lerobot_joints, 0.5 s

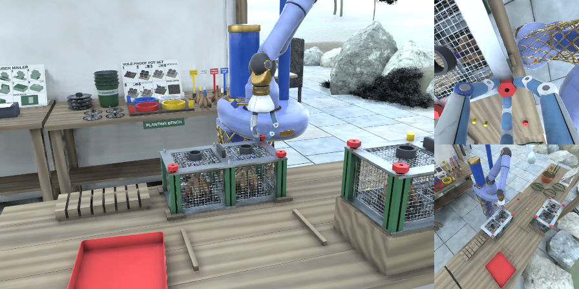R joints -42 33 -74 140 51 42 160, 325 -110 163, 0 1 -100, -62 78 1, 30, tips 0 -23 146, 20 11 146, -19 12 147. Torso joints 582. Base. Camera 1537 -595 584, -91 24 -33, 27 96 -3
{"j1.pos": -41.7, "j2.pos": 32.6, "j3.pos": -73.8, "j4.pos": 140.4, "j5.pos": 51.0, "j6.pos": 42.3, "j7.pos": 159.7, "grip.pos": 21, "thumb_x.pos": 0.0, "thumb_y.pos": -22.6, "thumb_z.pos": 146.0, "index_x.pos": 20.3, "index_y.pos": 11.0, "index_z.pos": 146.5, "middle_x.pos": -19.4, "middle_y.pos": 12.2, "middle_z.pos": 146.5, "t1.pos": 582.0, "forward.pos": 0.0, "left.pos": 0.0, "turn_left.pos": 0.0}

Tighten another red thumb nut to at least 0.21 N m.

{"j1.pos": -41.6, "j2.pos": 30.8, "j3.pos": -73.4, "j4.pos": 140.4, "j5.pos": 48.6, "j6.pos": 41.4, "j7.pos": 154.5, "grip.pos": 34, "thumb_x.pos": 0.0, "thumb_y.pos": -31.6, "thumb_z.pos": 147.0, "index_x.pos": 28.1, "index_y.pos": 15.9, "index_z.pos": 146.5, "middle_x.pos": -28.0, "middle_y.pos": 16.1, "middle_z.pos": 146.6, "t1.pos": 581.9, "forward.pos": 0.0, "left.pos": 0.0, "turn_left.pos": 0.0}
